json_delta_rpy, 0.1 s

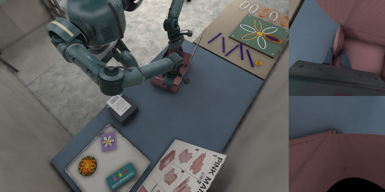R 473 -22 47, 0 -1 -100, 11 -99 1, 9. L 427 203 55, 45 4 -89, 11 -99 1, 23. Base. Camera 615 -436 782, -27 35 -90, 83 56 -4

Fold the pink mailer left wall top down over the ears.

{"left": {"position": {"x": -0.5, "y": 1.8, "z": -5.9}, "rotation": {"roll": 0.4, "pitch": -1.2, "yaw": 0.3}, "grip": 0.14}}
